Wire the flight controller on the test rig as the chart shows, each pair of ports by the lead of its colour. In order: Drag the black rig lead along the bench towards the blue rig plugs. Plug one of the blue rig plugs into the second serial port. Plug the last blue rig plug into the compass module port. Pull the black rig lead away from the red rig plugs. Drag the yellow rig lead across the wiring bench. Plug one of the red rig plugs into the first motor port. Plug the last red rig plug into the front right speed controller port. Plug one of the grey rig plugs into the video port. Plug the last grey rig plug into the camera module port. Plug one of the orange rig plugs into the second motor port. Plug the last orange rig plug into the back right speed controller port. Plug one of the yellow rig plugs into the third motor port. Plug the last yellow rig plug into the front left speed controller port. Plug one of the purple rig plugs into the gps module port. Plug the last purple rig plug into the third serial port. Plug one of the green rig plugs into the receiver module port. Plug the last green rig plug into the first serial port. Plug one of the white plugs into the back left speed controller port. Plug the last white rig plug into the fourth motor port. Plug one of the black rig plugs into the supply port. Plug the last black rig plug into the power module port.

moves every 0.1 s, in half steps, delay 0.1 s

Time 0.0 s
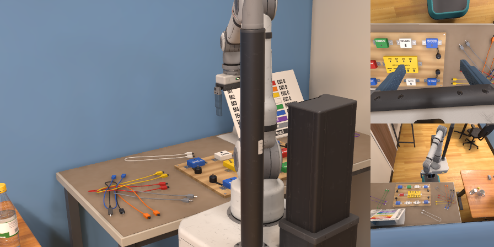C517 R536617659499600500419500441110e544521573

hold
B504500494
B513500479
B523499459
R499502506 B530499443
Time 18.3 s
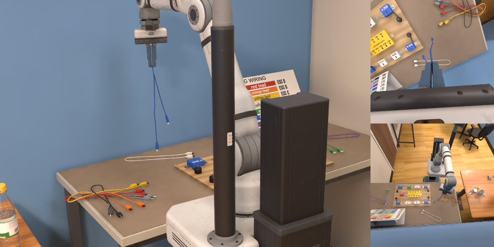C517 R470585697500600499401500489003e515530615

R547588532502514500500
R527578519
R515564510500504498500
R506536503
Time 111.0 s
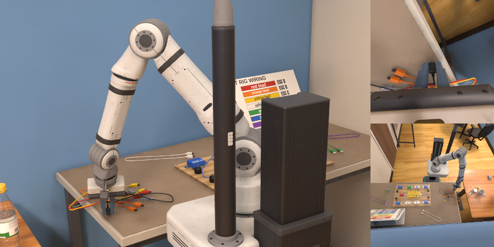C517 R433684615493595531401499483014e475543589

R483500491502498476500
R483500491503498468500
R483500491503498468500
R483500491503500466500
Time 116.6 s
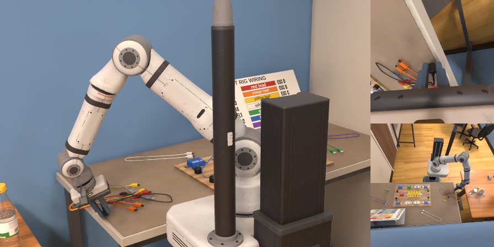C517 R431684613529589536408536485014e464553586

R490500496491496545500
R490500498490498547500
R492500499491498541500
R488500498496498513500
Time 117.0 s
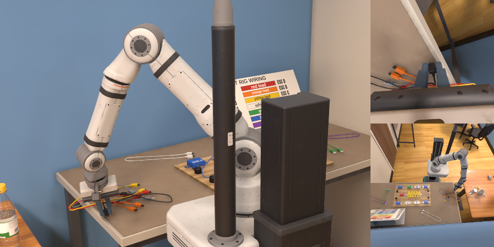C517 R431684613503595532402509483015e473545588

R483502495503498484500
R479504494505500468500
R479504494505498468500
R479504494503498468500
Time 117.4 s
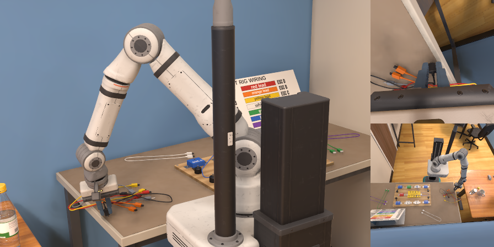C517 R431684613511594533403517484014e471547587

R481502495502498474500
R485502495498498500500
R487500496495498530500
R490500496493496545500
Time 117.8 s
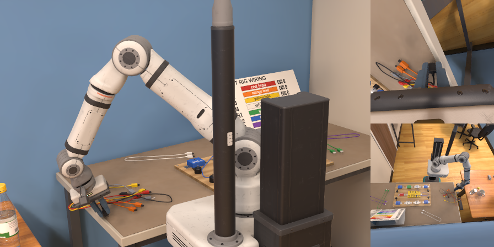C517 R431684613529589536408536484014e464553586

R492500497491496545500
R490500498491498545500
R490500498491498543500
R490502496493498531500
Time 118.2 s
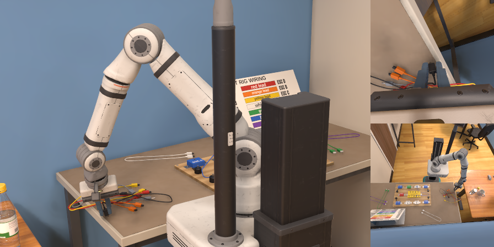C517 R431684613503595532402509483015e472545588

hold
R487502496
hold
hold
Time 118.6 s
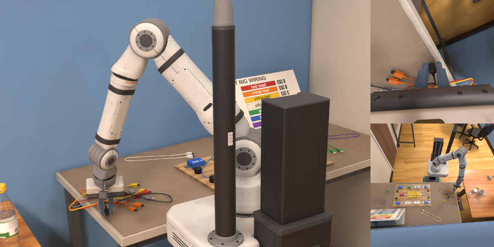C517 R432684613492595530401498483015e475543589

R492502499
R500502500
hold
hold
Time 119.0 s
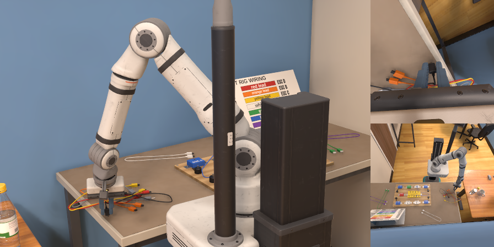C517 R432683613492595530402497483014e476542589

hold
R496504501500498500510
R496506501500498498509
hold
hold
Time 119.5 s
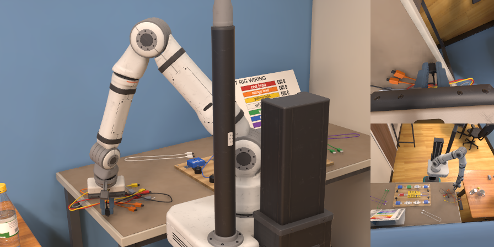C517 R432683613492595530402497482014e476542589

R500500502500500500500
R502498500
hold
hold
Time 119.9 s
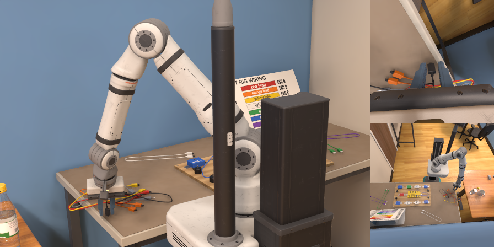C517 R432684614492595530402497482023e475543589

R502502500488502496500
R504504503477502492500
R501504504471502489500
R502502502471502489500
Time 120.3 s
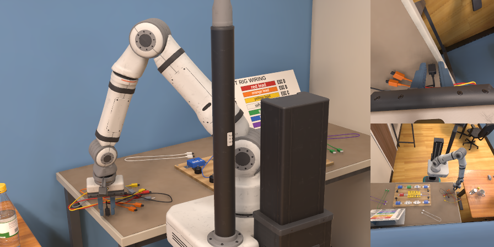C517 R432685614495598520401499483023e476543591

R500502500471502491500
R500502500471502491500
R502502500469502491500
R500500500471502491500
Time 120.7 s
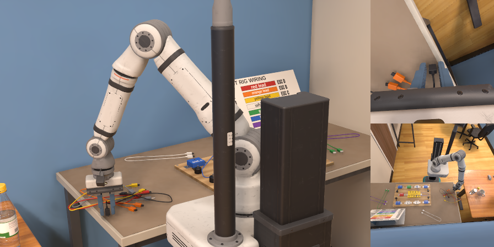C517 R432685615502600501401502485023e476545598

R500500500483502495500
hold
hold
hold
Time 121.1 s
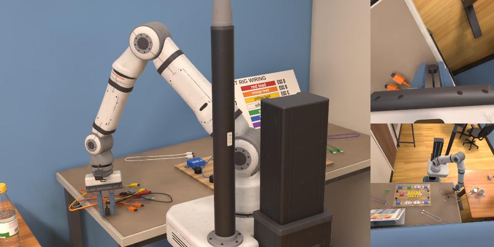C517 R432685615505599490401503486023e475547603

hold
R500500500500500500477
hold
hold
hold
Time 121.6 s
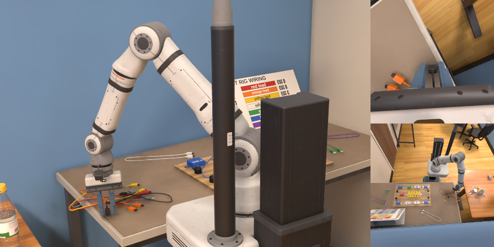C517 R432685615505599490401503486023e475547603

hold
hold
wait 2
R498498500492498501500
R494498497486498500500
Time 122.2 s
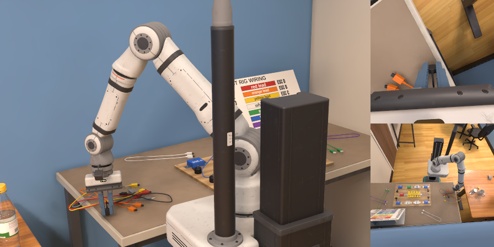C517 R432685615505599490401503486014e475547603

R490498496490500488500
R487498494501502472500
R487498494506502464500
R487498494503500470500
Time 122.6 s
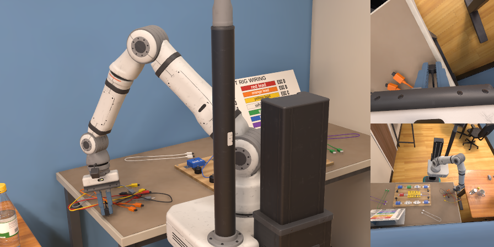C517 R432685615516598485402514485014e471550604

R489498494498500498500
R493498495494500525500
R493498493491500541500
R493498493491500543500
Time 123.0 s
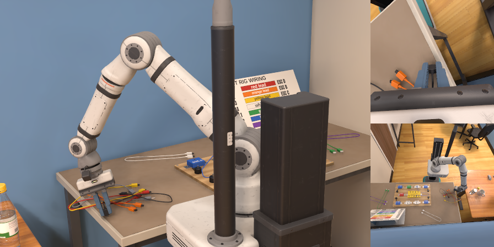C517 R432685615522596486403520485014e469552603

R493498491491500543500
R491498490492502539500
R489498492496502512500
R487498492501502480500
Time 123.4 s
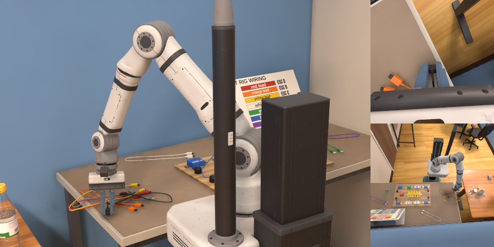C517 R432685615495598482402492484014e477546606

R485498492504500464500
R485498493503500466500
R485498495503502466500
R487498496503502470500
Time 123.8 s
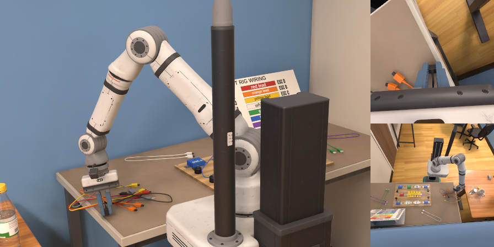C517 R432685615517598485402514485014e471550604

R488498496500502498500
R491498494496500528500
R493498495493500543500
R493498493491500543500
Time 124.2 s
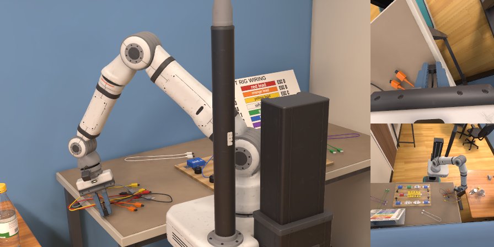C517 R431685615522597486403520485014e469552603

R491498492491500543500
R491498492492500539500
R489498492496502512500
R485498492501502482500
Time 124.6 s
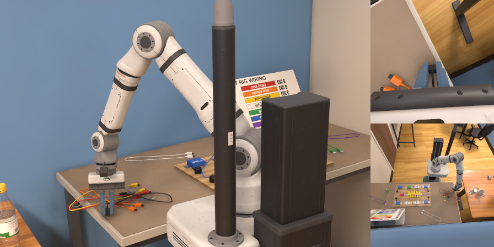C517 R432685615495598482402492484014e477546605

R485498493503502466500
R485498493503502466500
R485498495503502466500
R485498495505500470500
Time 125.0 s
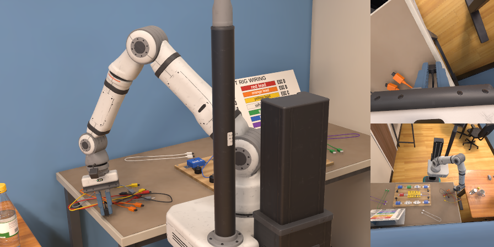C517 R431685615516598485402514485014e471550604

R487498496501500496500
R491498494496500528500
R493498495491500543500
R491498492491500545500
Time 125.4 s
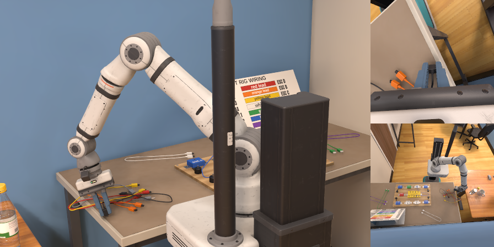C517 R431685614523596486403521485014e469552603

R491498492491500543500
R491498492492500539500
R487500492496502512500
R485498492501502482500
